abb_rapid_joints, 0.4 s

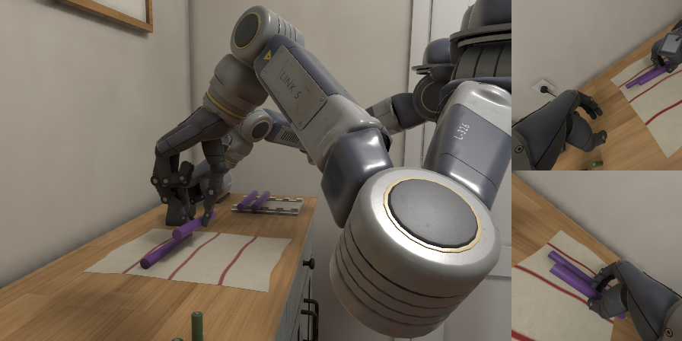R joints 17 68 -75 85 34 -84 61, 572 -26 942, 0 0 -100, 100 1 0, 16, tips 15 30 125, 24 61 125, 6 61 125, -10 42 56, -22 42 51. L joints 59 69 -61 117 58 -94 43, 469 224 1047, 0 -11 -99, -100 -1 0, 29, tips 15 -25 124, 24 -68 126, 7 -69 125, -10 -40 66, -22 -39 60. Torso joints 576. Base. Camera 240 751 1178, 25 -96 -16, -97 -25 0
T_ROB_R: MoveAbsJ [17.2,68.3,-75.2,85.5,34.0,-84.0,60.8], vmax, fine, tool0;
T_ROB_R: g_MoveTo 16.1;
T_ROB_R: Set_thumb [15.1,30.0,124.6];
T_ROB_R: Set_index [23.9,61.2,124.9];
T_ROB_R: Set_middle [6.2,61.0,125.2];
T_ROB_R: Set_ring [-10.0,42.4,56.0];
T_ROB_R: Set_little [-22.0,42.0,50.9];
T_ROB_L: MoveAbsJ [59.5,68.8,-60.7,116.6,57.7,-94.2,42.8], vmax, fine, tool0;
T_ROB_L: g_MoveTo 28.9;
T_ROB_L: Set_thumb [14.8,-24.8,124.0];
T_ROB_L: Set_index [23.6,-68.3,125.7];
T_ROB_L: Set_middle [6.5,-69.0,125.4];
T_ROB_L: Set_ring [-9.9,-40.5,65.9];
T_ROB_L: Set_little [-21.7,-39.2,59.5];
Set_torso [576.4];
Set_base [0.0,0.0,0.0];

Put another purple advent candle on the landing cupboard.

T_ROB_R: MoveAbsJ [11.9,67.5,-75.8,81.8,32.0,-83.0,63.7], vmax, fine, tool0;
T_ROB_R: g_MoveTo 1.5;
T_ROB_R: Set_thumb [15.4,45.0,120.5];
T_ROB_R: Set_index [22.9,55.4,123.3];
T_ROB_R: Set_middle [6.3,54.0,122.7];
T_ROB_R: Set_ring [-10.1,42.7,56.0];
T_ROB_R: Set_little [-21.4,41.5,51.1];
T_ROB_L: MoveAbsJ [59.5,68.7,-60.7,116.6,57.6,-94.2,42.8], vmax, fine, tool0;
T_ROB_L: g_MoveTo 28.8;
T_ROB_L: Set_thumb [15.0,-24.9,124.5];
T_ROB_L: Set_index [23.6,-68.5,125.8];
T_ROB_L: Set_middle [6.5,-69.0,125.3];
T_ROB_L: Set_ring [-10.0,-40.8,66.0];
T_ROB_L: Set_little [-21.5,-39.3,59.5];
